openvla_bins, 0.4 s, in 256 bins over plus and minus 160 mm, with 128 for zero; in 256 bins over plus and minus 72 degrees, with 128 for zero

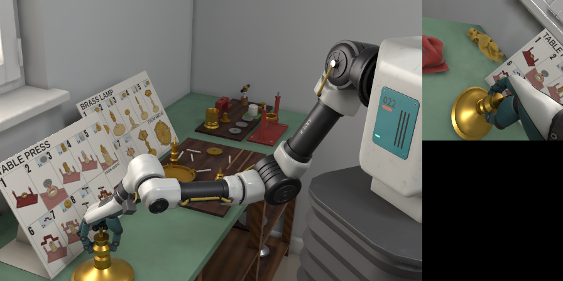R -258 251 1205, -5 91 41, -100 -7 3, 36, tips 11 21 124, 25 71 125, 6 73 125, -9 40 60, -21 40 54. Base. Camera 834, 5 -91 -41

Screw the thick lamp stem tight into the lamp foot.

128 128 128 127 132 130 55 130 129 128 128 128 128 128 127 128 127 129 126 128 129 126 128 128 128
